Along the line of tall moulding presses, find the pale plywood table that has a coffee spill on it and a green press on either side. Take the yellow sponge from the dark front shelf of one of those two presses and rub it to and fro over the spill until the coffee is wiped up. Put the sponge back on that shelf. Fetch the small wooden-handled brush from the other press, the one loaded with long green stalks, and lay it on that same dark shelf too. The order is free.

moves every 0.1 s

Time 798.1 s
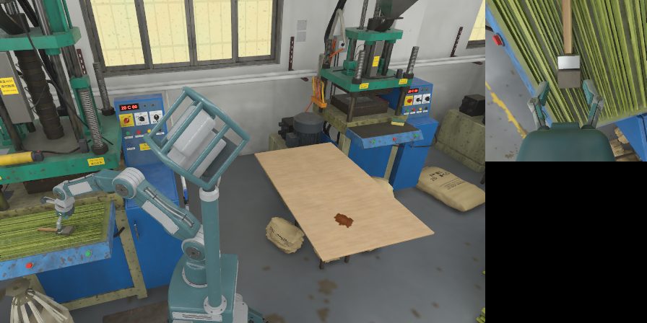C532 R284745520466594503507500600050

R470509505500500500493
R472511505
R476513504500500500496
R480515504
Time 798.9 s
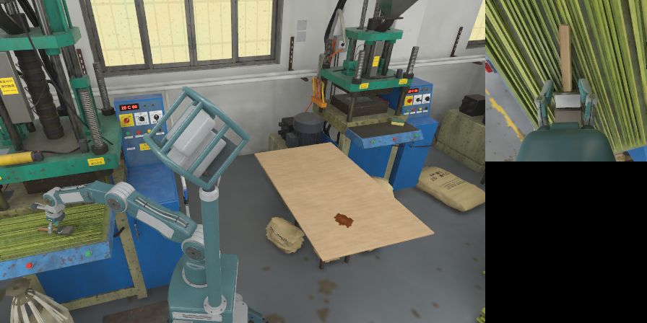C532 R270755522466594503507500600038

R493510502
R495507501
hold
R496501501
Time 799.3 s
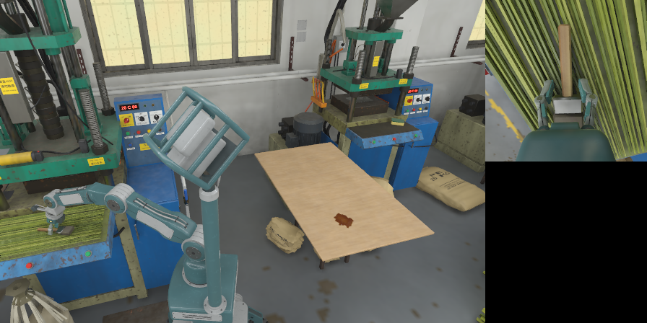C532 R269757522465594503507500600038

R496501501500500500461
hold
hold
hold
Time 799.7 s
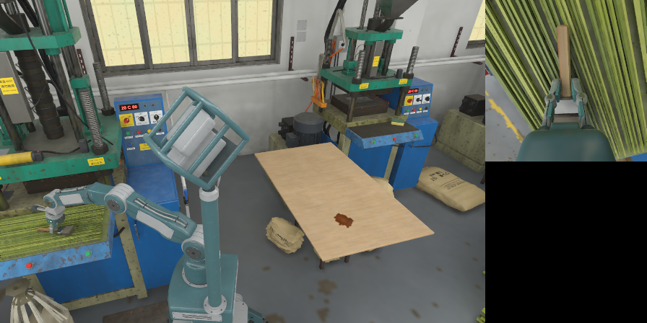C532 R269757522465594503507500600015

hold
hold
hold
hold
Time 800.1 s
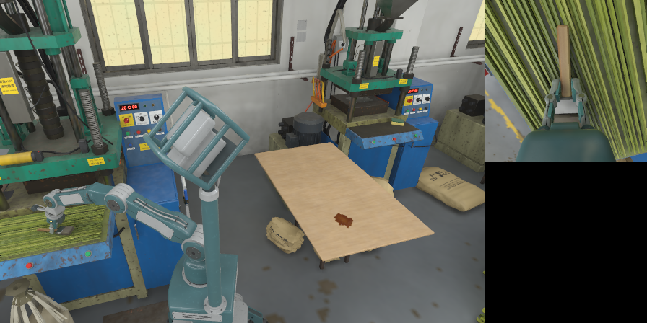C532 R269757522465594503507500600015

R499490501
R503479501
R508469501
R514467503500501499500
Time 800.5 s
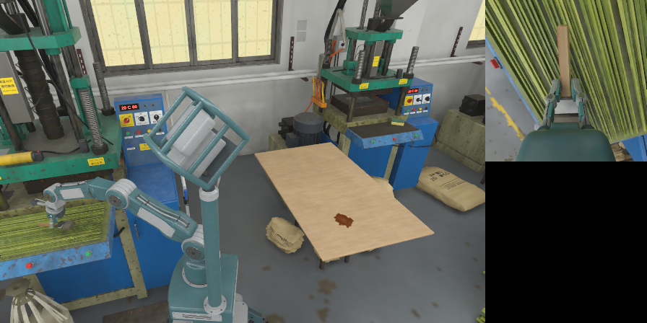C532 R273747522465594503507500600015

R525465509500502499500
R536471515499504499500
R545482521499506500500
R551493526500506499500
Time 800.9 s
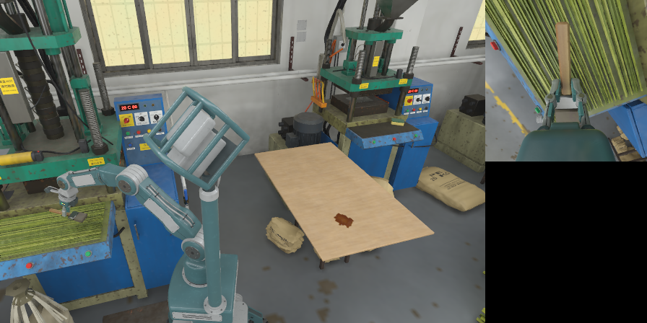C532 R290736530465594505514500599015

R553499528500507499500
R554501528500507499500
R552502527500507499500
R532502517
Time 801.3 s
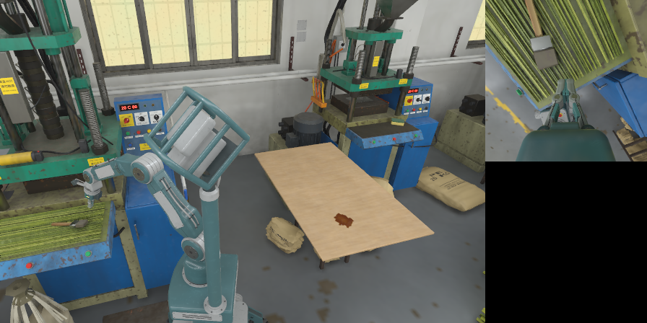C532 R311736540466594508523500597000

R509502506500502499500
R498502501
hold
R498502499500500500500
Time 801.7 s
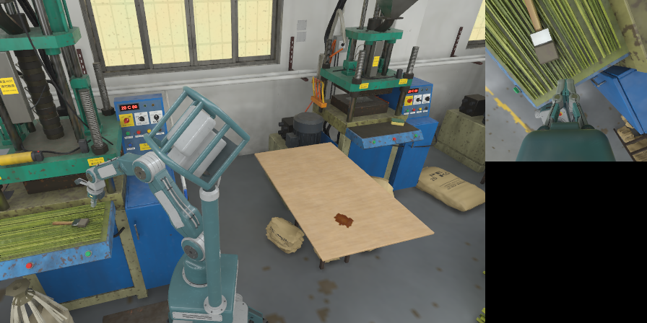C532 R314736542467594508524500597000

R497502498500499500516
R495504496500496500500
R492506494500494500538
R490508492500492499500
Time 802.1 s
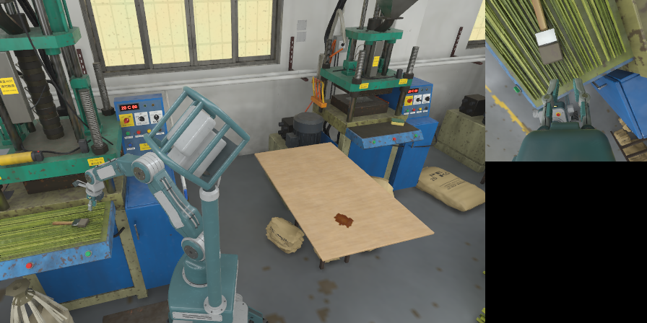C532 R313738539466594506518500598032

R489508490500490499535
R489508490500490500500
R490507492500491500525
R491507494500493500500
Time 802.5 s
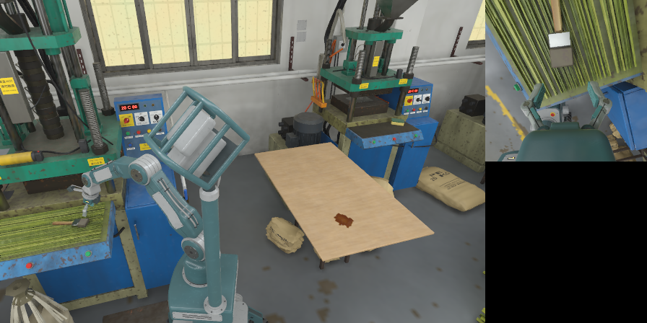C532 R309741535466594501504500600069

R493505495500495500500
hold
hold
R498501500
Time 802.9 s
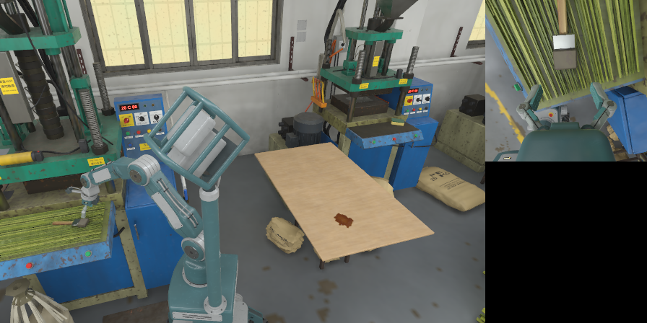C532 R308741534466594500501500600070

hold
hold
R490504500500499500495
R481506500500499500488
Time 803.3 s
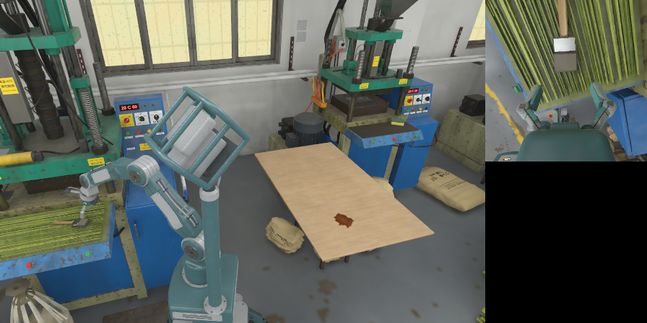C532 R305742534466594500500500600067

R474508500
R471508500500500500488
R469509500
R470510500500500500493
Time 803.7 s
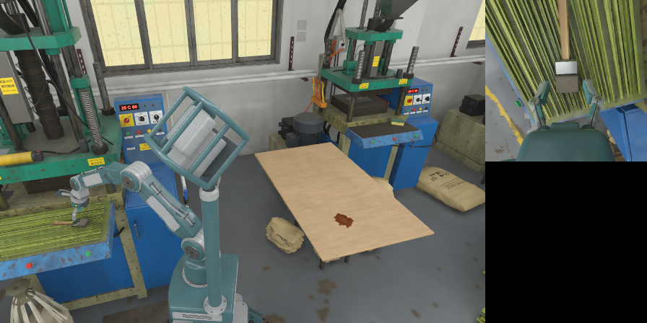C532 R294745534466594500500500600049

R473512500
R476514500500499500496
R480515501
R484516501
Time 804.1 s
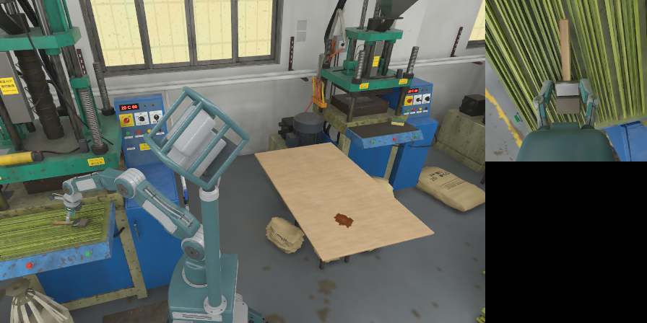C532 R286750534466594500499500600042

R487516500
R490515500500500500497
R492512500
R494510501
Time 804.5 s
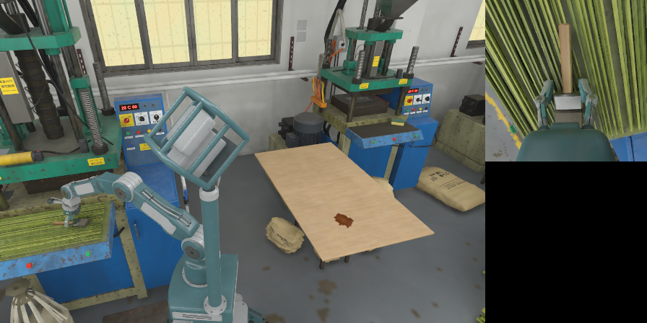C532 R282756534466594500499500600039

R495507501
hold
hold
R498501500500500500461
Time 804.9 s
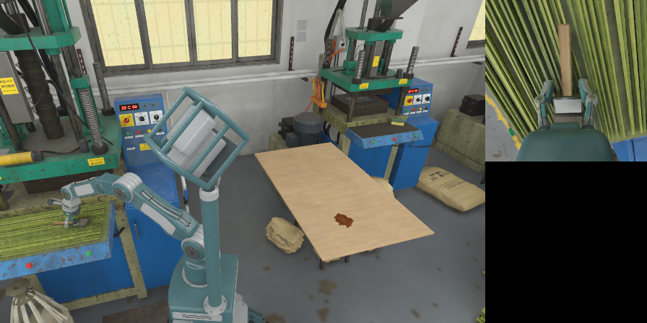C532 R282757534466594500499500600039

hold
hold
R497501501
hold
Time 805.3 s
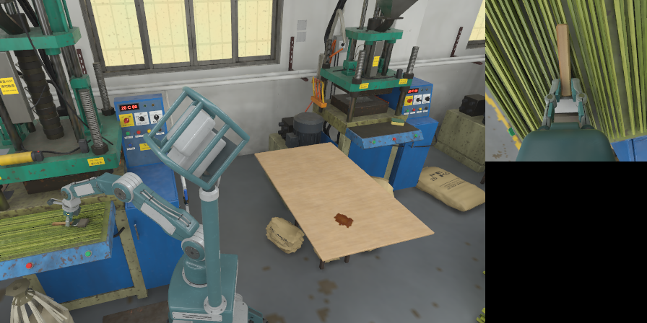C532 R282757534466594500499500600015

hold
hold
hold
hold
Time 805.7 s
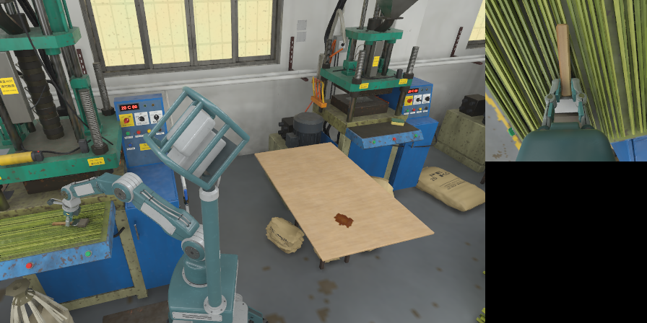C532 R282757534466594500499500600015

hold
R496501500
hold
hold
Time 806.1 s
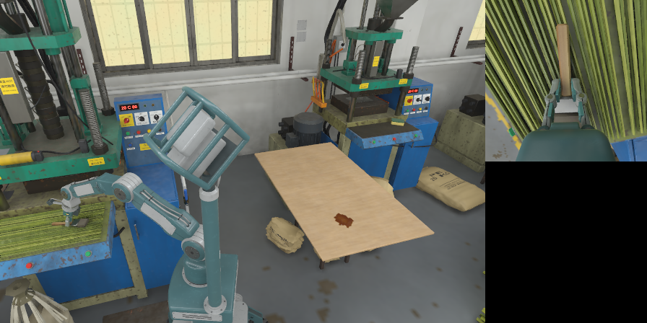C532 R282757534466594500499500600015

hold
R500492500
R503482501
R507473501
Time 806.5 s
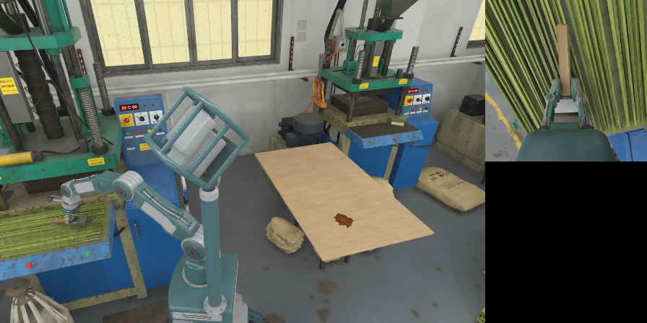C532 R283752534466594500499500600015

R510471502
R518468505500502500500
R527470510500504499500
R537477516500505499500
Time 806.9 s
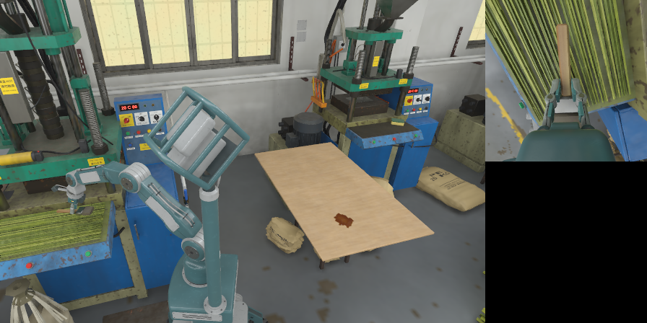C532 R292740536466594501502500600015

R545488520500506499500
R548496522500507500500
R549500523500507500500
R549501524500507499500
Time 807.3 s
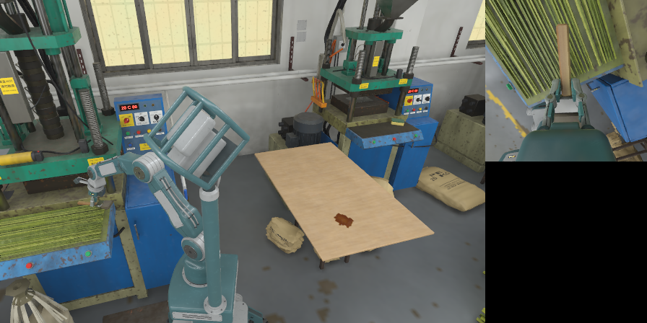C532 R316736546466594505513500599015

R549501524500507499500
R549501523500508499500
R549501523500508499500
R549501523500507499500
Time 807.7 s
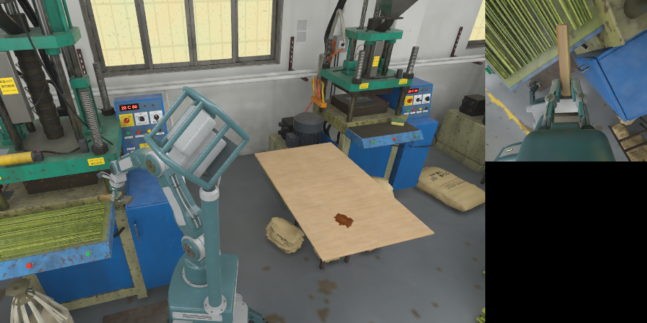C532 R338736557467594508524500597015

R549501523500507499500
R549500523500508499500
R550500522500508499500
R550501522500508499500
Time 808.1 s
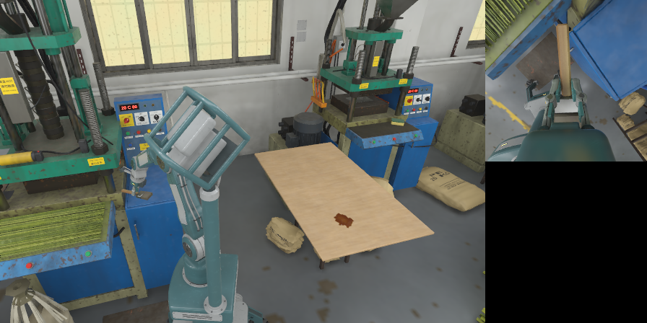C532 R360736567468594512535500594015

R550501521500508499500
R550501520500508499500
R551500520501508500500
R551501520501509500500
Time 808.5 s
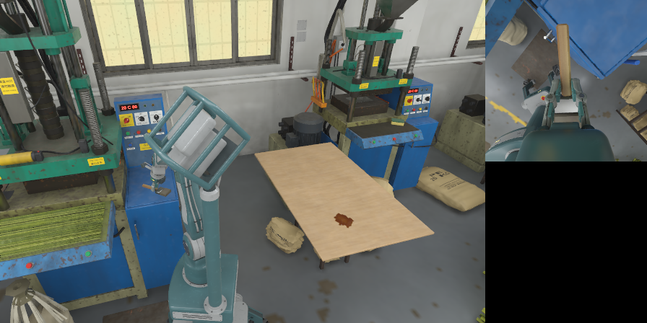C532 R383736576469594516546500589015

R551501519500509499500
R551501517500509499500
R552500517500509499500
R552500516500509499500
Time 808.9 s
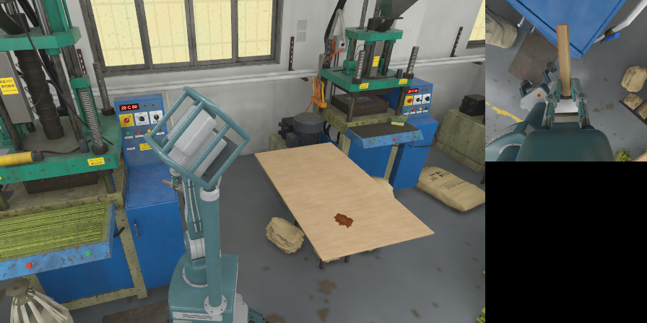C532 R406736583472594519558501582015

R553501515500510499500
R553501515500510499500
R553500514500510499500
R553500512500510499500
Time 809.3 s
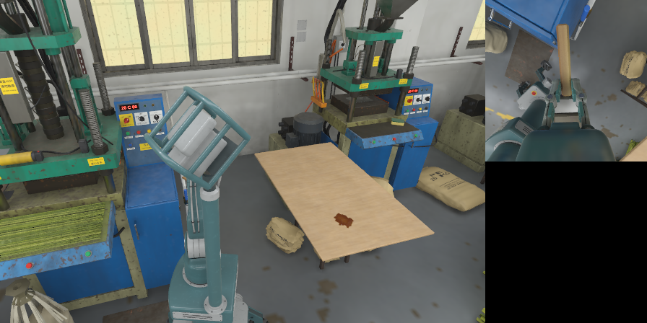C532 R427736589474594523568501573015

R554500509500510499500
R554501506500510499500
R554501503500511499500
R555500500500511499500
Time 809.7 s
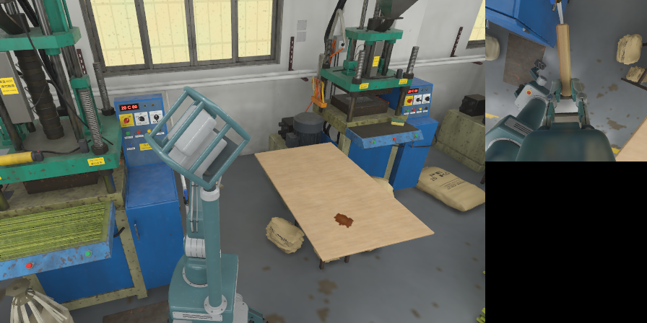C532 R454736592479594527579500561015

R555500498500511499500
R554500495500511499500
R554500492500511499500
R554500489500511500500
